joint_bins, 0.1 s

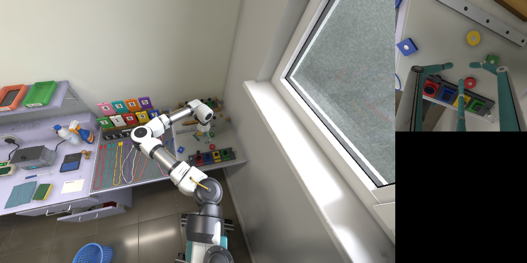R joints 99 28 94 108 -91 -85 29, 100 -638 58, 0 0 -100, -96 -26 0, 49, tips 0 -30 199, 27 16 199, -27 16 199. Torso joints 265. Base. Head -84 56. Camera 81 -80 997, 6 -55 -83, -99 -11 0

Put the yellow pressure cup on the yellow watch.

127 132 129 116 128 128 139 71 128 128 128 128 128 128 128 128 128 128 128 128 128 128 128
